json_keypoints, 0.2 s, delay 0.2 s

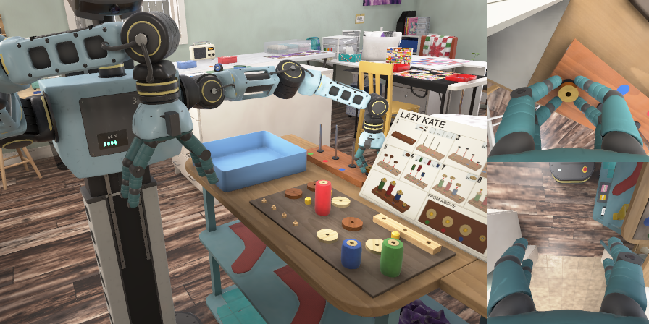R 508 -43 1154, 0 0 -100, 0 100 0, 112, tips 19 -66 131, 19 66 131, -19 66 131, -19 -66 131. L 222 769 870, 0 0 -100, -87 -49 0, 17, tips 19 17 131, 19 -17 131, -19 -17 131, -19 17 131. Base. Camera 1049 -229 1408, -80 48 -37, 53 85 -5
{"right": {"points": [508.6, -42.8, 1274.0, 508.3, -108.9, 1154.1, 508.3, 22.8, 1153.9], "thumb": [18.6, -65.8, 131.2], "index": [18.6, 65.7, 131.2], "middle": [-18.6, 65.7, 131.2], "ring": [-18.6, -65.7, 131.2]}, "left": {"points": [221.8, 769.4, 990.3, 205.4, 760.2, 870.4, 238.0, 778.5, 870.3], "thumb": [18.6, 17.0, 130.8], "index": [18.6, -16.6, 130.8], "middle": [-18.6, -16.9, 131.0], "ring": [-18.6, 16.9, 130.8]}, "base": [0.0, 0.0, 0.000]}

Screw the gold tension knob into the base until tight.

{"right": {"points": [508.4, -43.1, 1274.1, 508.2, -109.0, 1154.1, 508.2, 22.7, 1154.0]}, "left": {"points": [221.3, 769.5, 990.5, 209.0, 762.3, 870.5, 234.1, 776.8, 870.6], "thumb": [18.6, 13.0, 130.8], "index": [18.6, -12.6, 130.8], "middle": [-18.6, -11.9, 131.0], "ring": [-18.6, 12.9, 130.8]}, "base": [0.0, 0.1, 0.000]}
